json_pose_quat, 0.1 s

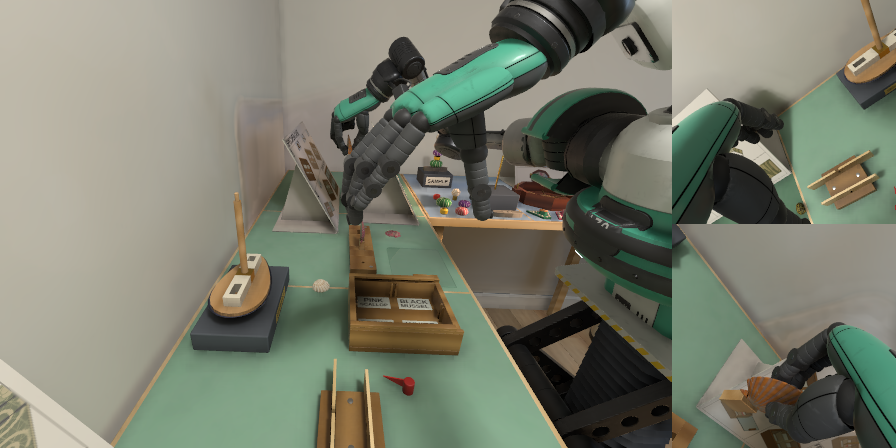R 499 -333 264, 0 -38 -93, 100 4 -1, 4, tips 15 35 125, 24 54 126, 6 54 126, -10 41 58, -21 41 52. L 439 149 303, 0 0 -100, -100 0 0, 96, tips 15 12 123, 21 -106 124, 4 -106 125, -13 -107 122, -28 -104 102. Camera 510 427 406, 2 -91 -41, -100 -3 3
{"right": {"position": [0.499, -0.333, 0.264], "rotation": [0.135, 0.679, 0.709, -0.138], "gripper": 0.004, "thumb": [0.015, 0.035, 0.125], "index": [0.024, 0.054, 0.126], "middle": [0.006, 0.054, 0.126], "ring": [-0.010, 0.041, 0.058], "little": [-0.021, 0.041, 0.052]}, "left": {"position": [0.439, 0.149, 0.303], "rotation": [0.000, -0.707, 0.707, 0.000], "gripper": 0.096, "thumb": [0.015, 0.012, 0.123], "index": [0.021, -0.106, 0.124], "middle": [0.004, -0.106, 0.125], "ring": [-0.013, -0.107, 0.122], "little": [-0.028, -0.104, 0.102]}}

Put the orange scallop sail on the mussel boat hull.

{"right": {"position": [0.517, -0.317, 0.313], "rotation": [0.140, 0.676, 0.711, -0.136], "gripper": 0.000, "thumb": [0.016, 0.043, 0.122], "index": [0.023, 0.049, 0.124], "middle": [0.006, 0.050, 0.124]}, "left": {"position": [0.439, 0.150, 0.303]}}
